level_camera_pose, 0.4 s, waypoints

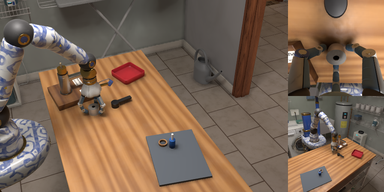R -261 984 1219, 0 100 0, -11 0 -99, 58, tips 0 -37 147, 32 19 146, -32 18 146. Base. Camera 1847, -2 60 80, 100 3 0
R435746555500600500489500401058t500500500i500500500m500500500 B500500500

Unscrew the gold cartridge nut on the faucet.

R428708561500600500489500401057t500501500i500499500
